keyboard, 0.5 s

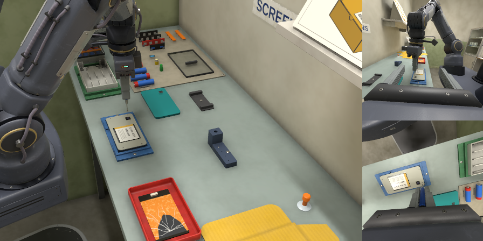R -142 551 908, -1 100 0, -20 0 98, 12. L -237 477 1053, 37 0 -93, -93 0 -37, 94. Base. Camera 640, 1 58 82, 100 -1 0

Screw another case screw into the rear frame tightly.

R> f4 s1 x12
